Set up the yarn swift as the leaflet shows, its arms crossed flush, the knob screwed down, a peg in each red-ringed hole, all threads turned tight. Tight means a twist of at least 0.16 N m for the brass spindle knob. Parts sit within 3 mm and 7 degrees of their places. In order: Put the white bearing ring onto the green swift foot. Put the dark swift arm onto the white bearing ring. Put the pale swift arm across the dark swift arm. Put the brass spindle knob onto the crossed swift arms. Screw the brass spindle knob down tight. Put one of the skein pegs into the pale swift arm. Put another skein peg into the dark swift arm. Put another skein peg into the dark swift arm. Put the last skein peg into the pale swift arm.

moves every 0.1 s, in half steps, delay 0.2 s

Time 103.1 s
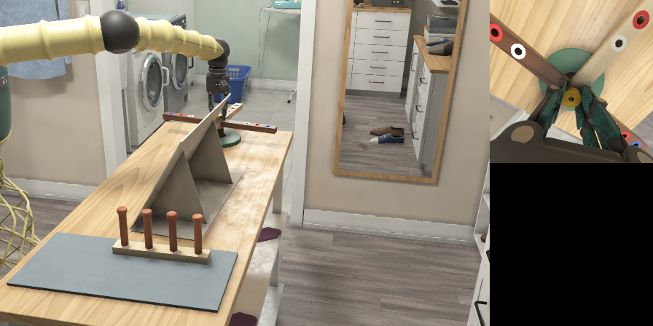C524 R477659714500600500400500494027e415570617

hold
hold
hold
R502502500500472500500
R502502500500432500500
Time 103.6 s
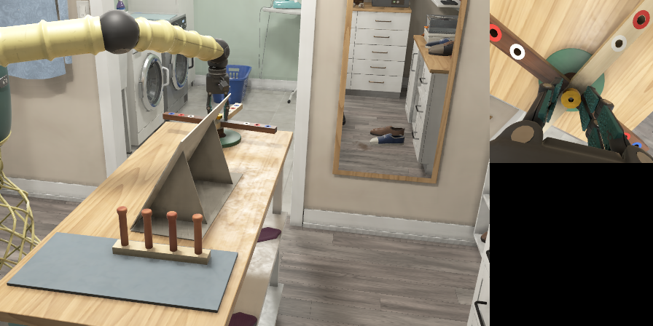C524 R477659714500600500400500494042e415570617

R504504500500408500500
R504504500500400500500
R502504500498400500500
R502504500498400500500
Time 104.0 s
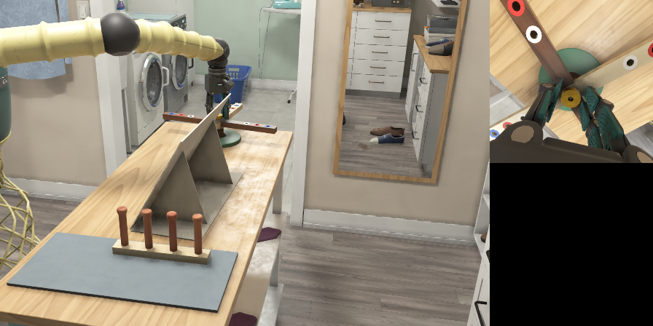C524 R477659714500600500412500453042e416572616

R502504502500400500500
R504504500500400500500
R504504500500400500500
R504502500500400500500
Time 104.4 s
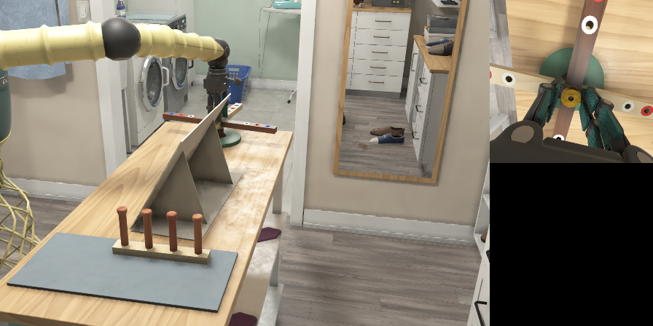C524 R477659714500600500479500402042e416576615

R502504500500400500500
R502506500500400500500
R502504500500398500500
R502502500500398500500
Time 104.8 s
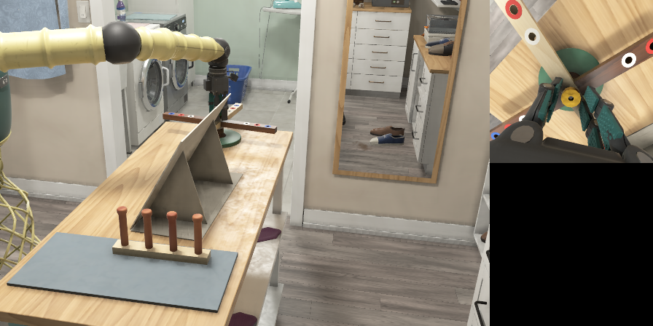C524 R477659714500600500544500410042e417577614

R502504502500400500500
R502504502500400500500
R502504502500400500500
R502504500500400500500
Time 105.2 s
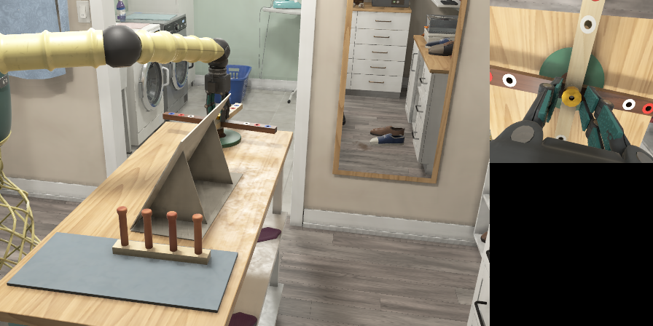C524 R477659714500600500597500475042e417580614

R502504500500400500500
R504504500500400500500
R504504500500400500500
R502504500500400498500
